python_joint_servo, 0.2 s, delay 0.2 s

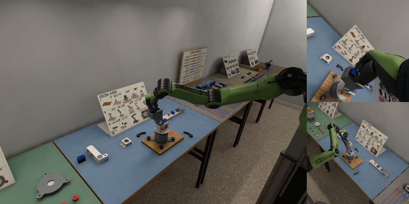R joints 33 50 72 -102 48, 451 -633 295, -28 -8 -96, 17 -99 3, 15, tips 14 31 125, 23 60 126, 6 62 125, -10 43 55. Torso joints 831. Base. Camera 964 142 826, -49 -74 -46, -85 52 6
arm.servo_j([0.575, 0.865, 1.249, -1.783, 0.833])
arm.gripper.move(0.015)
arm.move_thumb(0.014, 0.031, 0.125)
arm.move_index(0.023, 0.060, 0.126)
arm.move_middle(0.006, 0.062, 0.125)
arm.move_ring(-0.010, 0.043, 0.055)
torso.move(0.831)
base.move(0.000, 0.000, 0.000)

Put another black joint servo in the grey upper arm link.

arm.servo_j([0.566, 0.864, 1.244, -1.777, 0.861])
arm.gripper.move(0.000)
arm.move_thumb(0.017, 0.052, 0.118)
arm.move_index(0.021, 0.046, 0.121)
arm.move_middle(0.006, 0.053, 0.121)
arm.move_ring(-0.010, 0.042, 0.056)
